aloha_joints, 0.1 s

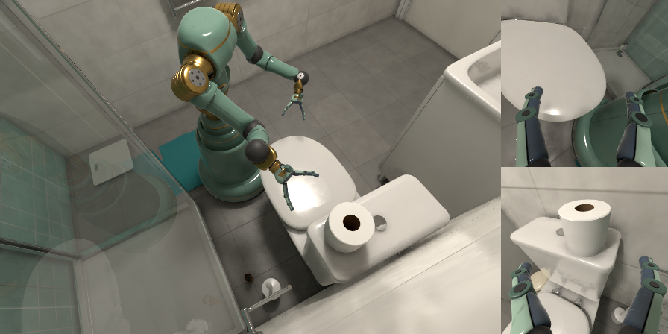R joints 51 -5 43 116 1 -80 58, 496 -389 892, 88 -32 -35, -34 -94 0, 83, tips 0 -60 90, 0 60 91. L joints 13 27 -18 91 88 -72 24, 351 77 609, 4 -88 -48, -94 -20 29, 83, tips 0 50 96, 0 -49 97. Torso joints 216. Camera 511 -661 1544, -25 41 -88, 94 33 -11
[0.223, 0.476, -0.306, 1.585, 1.543, -1.250, 0.417, 1.00, 0.000, 0.050, 0.096, 0.000, -0.049, 0.097, 0.887, -0.079, 0.755, 2.018, 0.024, -1.388, 1.005, 1.00, 0.000, -0.060, 0.090, 0.000, 0.060, 0.091, 0.216]

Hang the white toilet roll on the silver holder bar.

[0.224, 0.492, -0.300, 1.636, 1.544, -1.247, 0.447, 1.00, 0.000, 0.050, 0.096, 0.000, -0.049, 0.097, 0.958, -0.048, 0.730, 2.044, -0.002, -1.472, 1.026, 1.00, 0.000, -0.060, 0.090, 0.000, 0.059, 0.090, 0.192]
